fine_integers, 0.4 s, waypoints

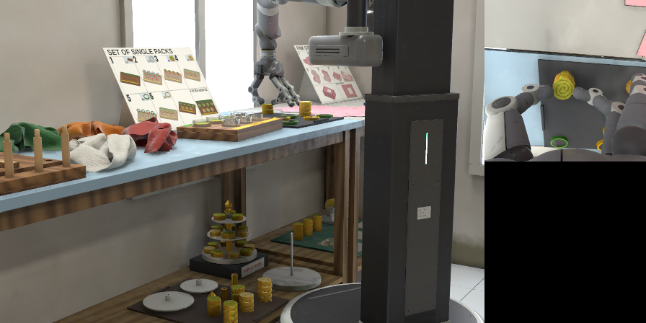R 771 -55 46, 0 0 -100, -88 -48 0, 32, tips 0 -32 158, 30 119 162, 0 23 160, -30 119 162. Base. Camera -1518 1248 277, 87 -45 -17, -46 -89 -1
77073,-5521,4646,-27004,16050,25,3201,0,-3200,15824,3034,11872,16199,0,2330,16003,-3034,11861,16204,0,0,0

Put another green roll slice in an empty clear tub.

75382,-3822,8381,-28149,13907,7,1606,0,-2824,15696,3034,10721,16951,0,1898,15830,-3034,10653,17019,-7,3,-4
